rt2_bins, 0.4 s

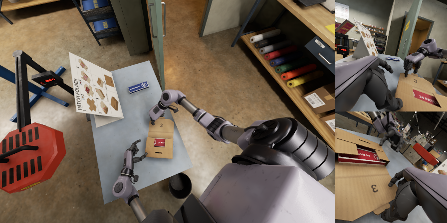R 428 -176 21, 1 6 -100, 15 99 6, 40, tips 12 7 124, 24 81 125, 5 43 74, -11 40 66, -27 38 59. L 358 17 64, -2 -81 -58, -94 22 -27, 47, tips 15 -4 124, 24 -90 126, 5 -44 75, -11 -40 66, -27 -37 59. Base. Camera 199 -41 839, 25 -26 -93, -72 -69 0

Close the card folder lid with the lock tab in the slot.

0 123 130 127 112 131 90 154 128 128 128 128 128 128 128 129 127 128 128 128 128 128 128 128 128 128 128 128 128 129 128 128 128 128 128 128 128 128 128 128 128 128 128 128 128 128 128 128
